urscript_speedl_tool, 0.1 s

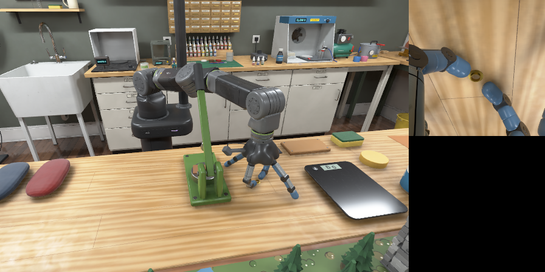R 160 457 535, 3 100 -2, 68 0 74, 24, tips 0 -20 132, 115 0 129, 0 20 132, -114 0 129. Camera 456, 0 49 87, 100 0 0

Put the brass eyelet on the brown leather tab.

speedl(in_tool([0.000, 0.000, 0.000, 0.00, 0.00, 0.00]), a=5)
rq_move(218)
set_thumb([0.000, 0.025, -0.006])
set_index([0.000, 0.000, 0.000])
set_middle([0.000, -0.023, -0.004])
set_ring([0.000, 0.000, 0.000])
